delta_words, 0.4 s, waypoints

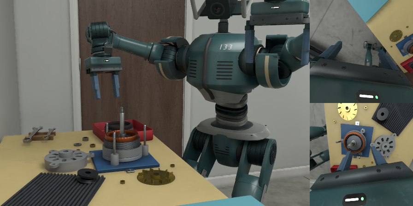R -154 156 1083, 14 97 -19, -81 -1 -59, 58. L 266 25 749, 0 100 0, -78 0 62, 110. Base. Camera 381, 0 17 99, 100 -1 0

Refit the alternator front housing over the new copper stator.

R left 118 down 93 near 40 tipaway 9 ccw 3 tipleft 7 L right 0 B500500500
